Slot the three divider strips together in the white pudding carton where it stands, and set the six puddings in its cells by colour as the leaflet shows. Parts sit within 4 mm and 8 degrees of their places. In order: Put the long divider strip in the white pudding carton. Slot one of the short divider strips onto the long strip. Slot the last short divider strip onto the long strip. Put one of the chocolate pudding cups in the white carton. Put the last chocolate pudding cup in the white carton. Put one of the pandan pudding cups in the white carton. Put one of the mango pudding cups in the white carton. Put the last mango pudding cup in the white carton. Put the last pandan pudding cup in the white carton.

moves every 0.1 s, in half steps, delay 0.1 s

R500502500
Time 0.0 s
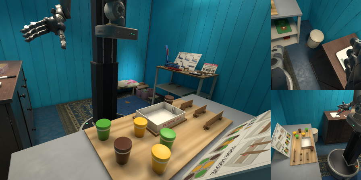C521 R377506435497565424404476483152t500408676i530590678m500590678r470590678e415371474

B505500500
B519500500
B534500500
B543500500
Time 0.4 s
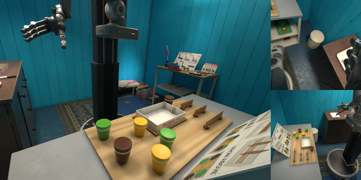C521 R380506432497565424404476483152t500408676i530590678m500590678r470590678e417371472

B544500500
B536500500
B520500500
hold
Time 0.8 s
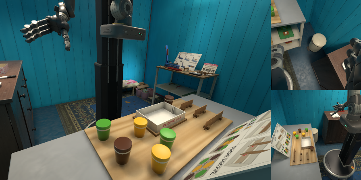C521 R392506418497565424404476483152t500408676i530590678m500590678r470590678e428371458

hold
hold
hold
hold
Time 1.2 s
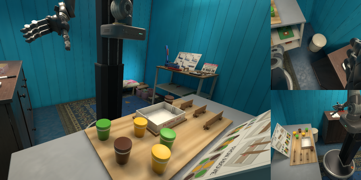C521 R391506418497565424404476483152t500408676i530590678m500590678r470590678e429371457

hold
hold
hold
R505504497t500501500i500499500m500499500r500499500
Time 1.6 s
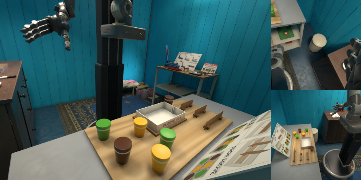C521 R391506418497565424404476483152t500408676i530590678m500590678r470590678e429371457

R520508487502496501500t500509500i500491500m500491500r500491500
R541514473504490499500t500512500i500488500m500488500r500488500
R561520462504484499500t500511499i500489499m500489499r500489499
R574524455506482502500t500508499i500490499m500490499r500490499
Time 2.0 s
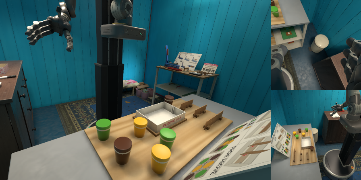C521 R398508414501567425405477478139t500418677i530579679m500579679r470579679e431371455

R582526453506480502500t500507500i500489500m500489500r500489500
R593526452506480500500t500506500i500488500m500488500r500488500
R597526453508478500500t500507500i500488500m500488500r500488500
R595526453508478502500t500507499i500488500m500488500r500488500
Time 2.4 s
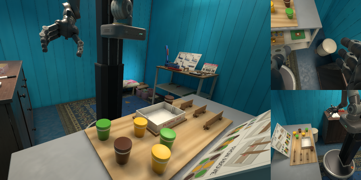C521 R417513404512570430410478462117t500426676i530566678m500566678r470566678e437371448

R596526455508478502500t500508499i500488500m500488500r500488500e540498476
R599526460508478502500t500509499i500488500m500488500r500488500
R599524462506478502500t500510500i500488500m500488500r500488500
R601526463506478502500t500511500i500488500m500488500r500488500
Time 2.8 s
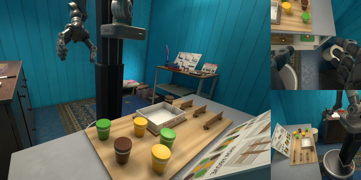C521 R439518395522574437418479447093t500435676i530551678m500551678r470551678e446372441

R602526465508478502500t500511500i500488500m500488500r500488500
R601524467507476504500t500511500i500488500m500488500r500488500
R603524470507476504500t500511500i500488500m500488500r500488500
R604524472505478504500t500512500i500488500m500488500r500488500e551504484
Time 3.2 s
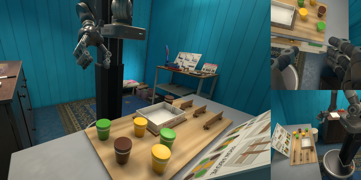C521 R461524387531578445430480432066t500447676i530537678m500537678r470537678e457374434

R603526474505478504500t500512500i500488500m500488500r500488500e550506486
R603526476507476506500t500512500i500488500m500488500r500488500e552508486
R605524477507476506500t500512500i500495500m500495500r500495500
R606524479505476506500t500512500i500495500m500495500r500495500
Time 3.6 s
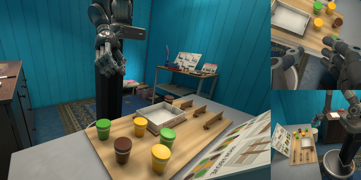C521 R485529382537582455444481420038t500461676i530522678m500522678r470522678e469377430

R605526483505476506500t500512500i500497500m500497500r500497500
R605524483505476506500t500512500
R607524483505474506500t500502499i500498499m500498499r500498499e542514492
R606524485504474507500t500510497i500494498m500494498r500494498e536516490
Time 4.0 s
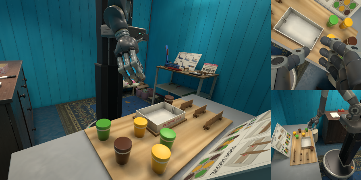C521 R508534378541585466460483410022t500474676i530519678m500519678r470519678e482380426

R605526489504474507500t500503500i500499500m500499500r500499500
R607526490504474507500t500510497i500496499m500496499r500496499
R607528492504472507500t500500501i500503501m500503501r500503501
R607526492504472507500t500504499i500499500m500499500r500499500e534530485
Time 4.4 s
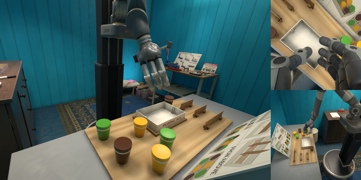C521 R532540376541588477480484403012t500481674i530516677m500516677r470516677e490386422

R602526493502474509500t500510496i500495498m500495498r500495498e566530496
R599526498502474509500t500500501i500501500m500501500r500501500e591530508
R602528501502470509500t500496502i500504501m500504501r500504501e609534519
R604530499501468511500i500505502m500505502r500505502e617542528
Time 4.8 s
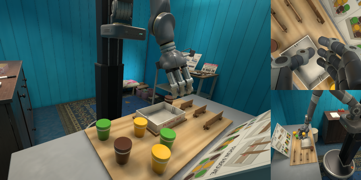C521 R555546375539591488502486401007t500484673i530515677m500515677r470515677e504393421

R606534502501468511500e613550533
R605536504499466510500
R599536504499464512500t500499501
R593536504499466512500
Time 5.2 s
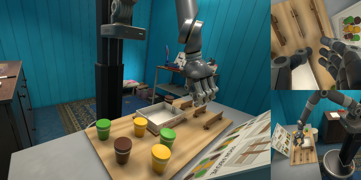C521 R578553376533594498529488405016t500480675i530519678m500519678r470519678e528405427

R581536507497468512500
R569534508495468509500
R554528508496472507500
R540524506496478505500
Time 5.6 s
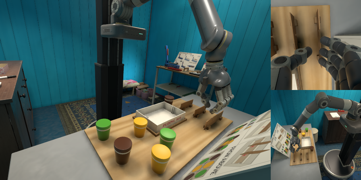C521 R594560378525597504553490416016t500479676i530519678m500519678r470519678e543420433

R522514502497488503500
R508506500
hold
hold
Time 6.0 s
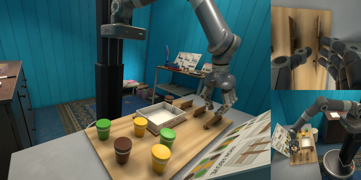C521 R599562378522597504559490420016t500479676i530519678m500519678r470519678e547426435

hold
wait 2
R500504500
hold
hold
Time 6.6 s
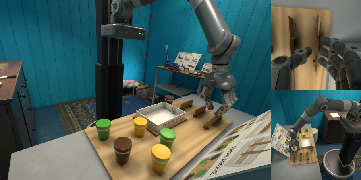C521 R598563378522597504559490420016t500479676i530519678m500519678r470519678e547426435

hold
R505524491
R509544484t500505500i500495500m500495500r500495500
R506550487
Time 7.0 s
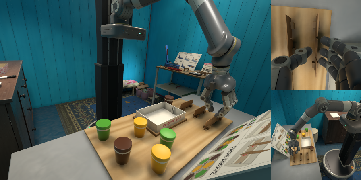C521 R599566377522597505559490420016t500479676i530518678m500518678r470518678e547428434

R504540495t500505500i500495500m500495500r500495500
R499524502t500507498i500496499m500496499r500496499
Rt500502500i500498500m500498500r500498500
hold
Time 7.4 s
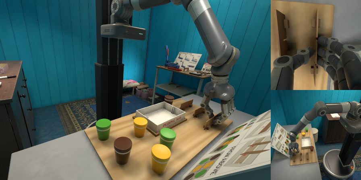C521 R600573376522597505559490420004t500486675i530513678m500513678r470513678e547437432

hold
hold
hold
Rt500504500i500495500m500495500r500495500
Rt500505500
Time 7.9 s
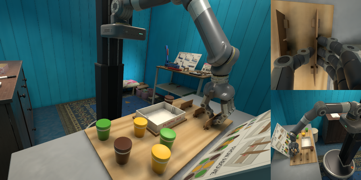C521 R600573376522597504559490420004t500485676i530512678m500512678r470512678e547436432

Rt500505500i500495500m500495500r500495500
Rt500503498i500499499m500499499r500499499
R500498500t500507496i500497498m500497498r500497498
R500470500t500510495i500496497m500496497r500496497
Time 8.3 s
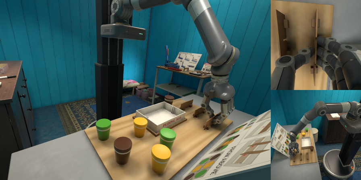C521 R600573376522597504559490420000t500487676i530510679m500510679r470510679e547436432

R494438500
R468432501i500495498m500495498r500495498e488424511
R439444501e478424504
R415468500499500502500
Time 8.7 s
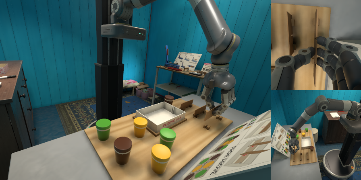C521 R595560376523597504559489420000t500488676i530510678m500510678r470510678e546425434

R399486502
R393496502501500502500
R394496500499500504500
R393496502
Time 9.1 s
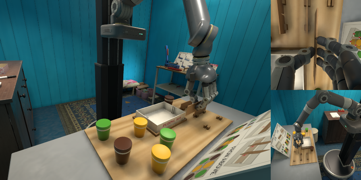C521 R573557376522598503559489420000t500488676i530509678m500509678r470510678e537412430

R393496504
R393496502501500502500
R393500502501500504500
R405512503
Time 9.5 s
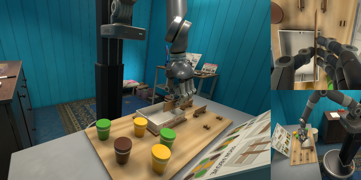C521 R550555377520598502559489420000t500488676i530509678m500509678r470510678e524404424

R420524502499500502500
R452518499e479500487
Re502500501
R501502502
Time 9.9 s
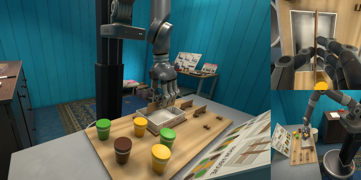C521 R535558377519598501560489420000t500488676i530509678m500509678r470509678e514403419

hold
R498504499
R498512499
R501520502
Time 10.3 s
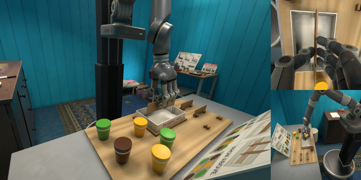C521 R535559377519598502560490420000t500488676i530509678m500509678r470509678e515403419

R503520505
R501514502
R502512501
R503512503500502500500
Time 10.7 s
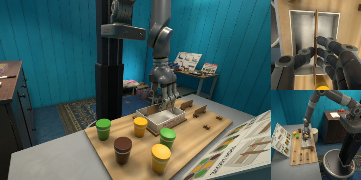C521 R536562378519598502560490420000t500488676i530509678m500509678r470509678e515405418

R501516502502502499500
R498522499504500495500
R497528497504500495500
R497530497501500496500
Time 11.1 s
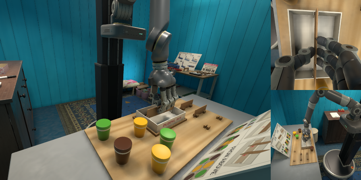C521 R536566378521598503559490420000t500488676i530509678m500509678r470510678e513408415

R498530499501500498500
R500530500501500498500
R500520500
hold
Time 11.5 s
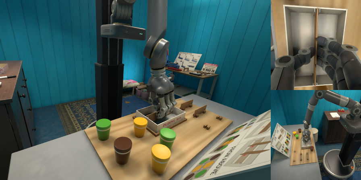C521 R536572377522597504559490420000t500488676i530509678m500509678r470510678e511414412

hold
hold
Rt500505498i500497499m500497499r500497499
Rt500499500i500499500m500499500r500499500
Rt500498500i500502500m500502500r500502500
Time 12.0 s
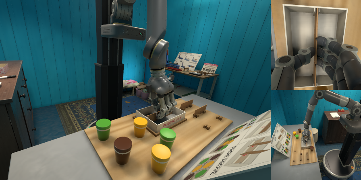C521 R536572377523597504559490420000t500488676i530510678m500510678r470510678e510414411

Rt500497500i500503500m500503500r500503500
Rt500497500i500504500m500504500r500504500
Rt500495500i500506500m500506500r500506500
hold
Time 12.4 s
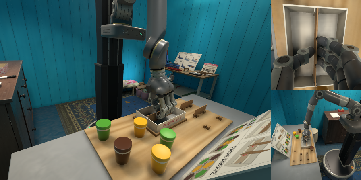C521 R536572377522597504559490420004t500485676i530512678m500512678r470512678e510414411

hold
Rt500499500
hold
R500482500
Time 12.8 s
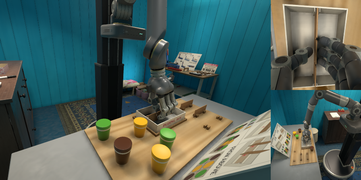C521 R536572377522597504559490420013t500481676i530517678m500517678r470517678e510414411

R500444500
R500438500
R499468502
hold
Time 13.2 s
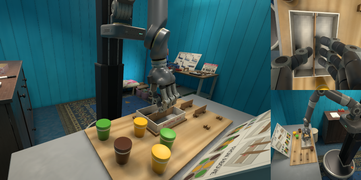C521 R536562378523597503559489420013t500481676i530517678m500517678r470517678e511407415

hold
hold
Rt500496501i500506502m500504501r500505502
Rt500479507i500521505m500521506r500521505
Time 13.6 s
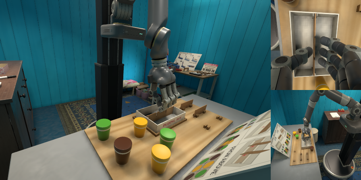C521 R536562378523597504559490420013t500481676i530517678m500517678r470517678e511406415

Rt500457507i500572499m500547506r500572499
Rt500439501i500582489m500562500r500583489
Rt500445494i500576475m500552494r500573479
Ri500536483r500543478
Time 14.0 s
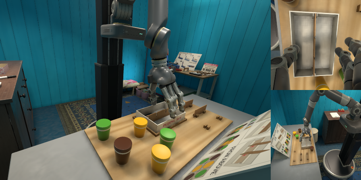C521 R536562378522597504559490420115t500434683i530591677m500571684r470592677e511406415

Rt500482494i500517489r500520486
Ri500509493r500510491
Ri500508494m500501499r500505496
R506498502502500499500t500506499i500507495m500492499r500505495
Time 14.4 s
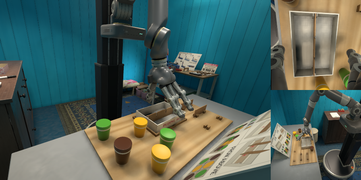C521 R536562378523597504559490420152t500409676i530620661m500590679r470620661e511406415

R519492506504500495500t500511500m500488500
R529486508505500491500t500511499m500489499
R533484510507500490500t500509499m500489499
R533486510507500490500t500508500m500489500
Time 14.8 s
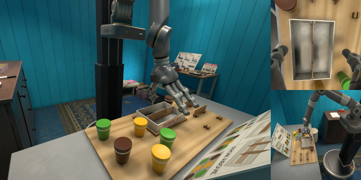C521 R541560379527596507558490419134t500420676i530625657m500577678r470624657e510405416

R535490510509500490500t500507500m500488500
R538494511509498490500t500507500m500487500
R542498512508498488500t500507500m500488500
R542500514508500486500t500507499m500488500
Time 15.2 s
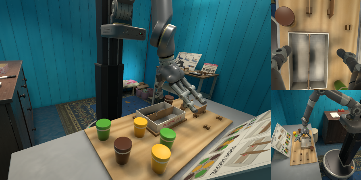C521 R549557382534593513558491419111t500428676i530625657m500562678r470625657e509406415

R542498514510500486500t500508499m500488500e497508495
R540498512510500488500t500509500m500488500
R544498513508500488500t500509500m500488500
R542500514508500486500t500510500m500488500
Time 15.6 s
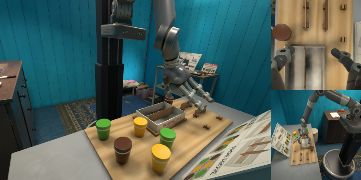C521 R558556385542589520557491419087t500437676i530625657m500547678r470625657e509408413

R540500514510500486500t500510500m500488500
R542498512510500486500t500510500m500488500
R542500512508500488500t500511500m500488500
R542502514508500488500t500512500m500488500
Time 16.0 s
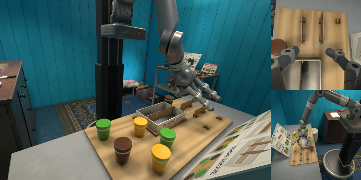C521 R568555388550582526557491418062t500448676i530625657m500533678r470625657e508412411

R540502512508500488500t500512500m500488500
R538504511508500488500t500512500m500495500
R536508513508500488500t500512500m500495500
R534514512507500490500t500512500m500497500
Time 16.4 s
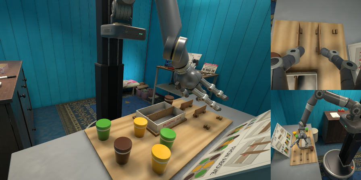C521 R577556391557576531556491418037t500461676i530625657m500522678r470625657e507417409

R529520508507500492500t500513500
R525524507505500491500t500513500
R523526507505500491500t500502499i500499501m500495499r500499501
R517520505t500503500i500499500m500499500r500500501
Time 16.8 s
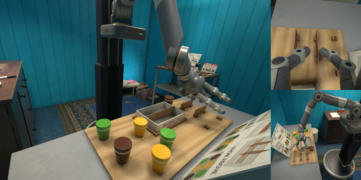C521 R583560393562571534556491418020t500476676i530625657m500519678r470625657e507425407

R509512505t500503499m500497499
Rt500507498i500498501m500493497r500496504
Rt500501500i500503497m500501500r500499500
Rt500501500i500503497m500504501r500501499
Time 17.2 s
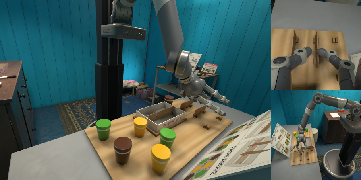C521 R585562394563569535556491418011t500479675i530618662m500513676r470623659e508429406

R502514494501500498500t500500501i500503497
R508538486
R509554484t500504501i500507494m500496501
R505552491m500496500
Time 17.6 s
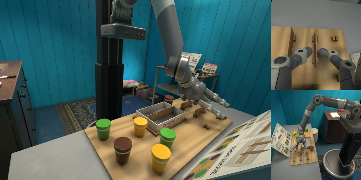C521 R586567392563569535556491418016t500479676i530616664m500518678r470625656e508433405

R501534498t500505500m500495500
R500516500t500502499m500497499r500499501
Rt500505498i500501499m500493497r500496503
Rt500502499i500502498m500498499r500499500
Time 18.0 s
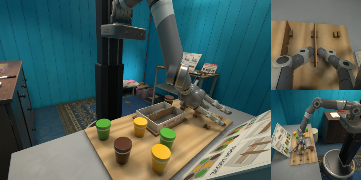C521 R586573391563569535556491418006t500484676i530622659m500513678r470625657e509441404

Rt500505499i500500499m500494498r500497502
Rt500503501i500503497m500499502r500503498
Rt500498501m500503502
Rt500501499i500504496m500498499r500499501
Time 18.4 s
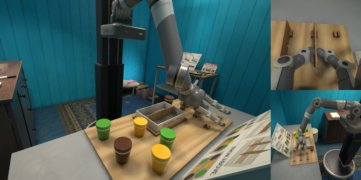C521 R587572391563569535556491417001t500486676i530620661m500510678r470624657e509441404

Rt500504498i500499500m500492496r500495505
Rt500508497i500495504m500488495r500493506
Ri500494505r500492506
Ri500495503m500491497r500492506
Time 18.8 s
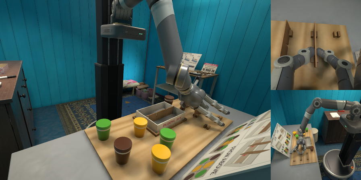C521 R587573391563569535556491417000t500487675i530614666m500509677r470619662e509441404

Ri500497502r500492506
R498482499i500497502r500492505
R496450501500502500500i500494504r500492505e498444506
R486430498500510500500i500495503r500492505
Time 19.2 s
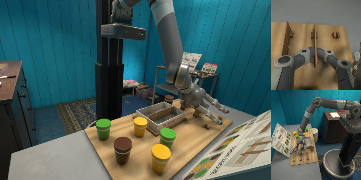C521 R586569391564569535555491417000t500487675i530609669m500509677r470608669e509439404

R470432497499522502500r500492505
R454448495499532502500i500498501r500493504
R448468493500536500500i500497501r500496502
R447486495500536500500
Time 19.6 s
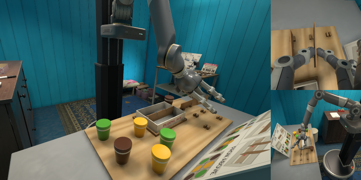C521 R579556390568570522539490408000t500487675i530604672m500509677r470600675e501422405

R447496495499536502500i500497502r500498500
R448498493499536502500i500495502r500498501e424482495
R452500494502534501500i500496502r500497501e422490496
R455502497502532501500e458484502
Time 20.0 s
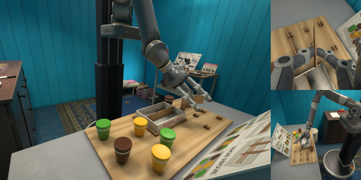C521 R567554388571571502512490401000t500487675i530598675m500509677r470597675e483417403

R452504499501534502500i500497501r500497501e511466514
R452502494499538502500e532458518
R450500492499538502500e530466517
R446500491499538502500e525472514
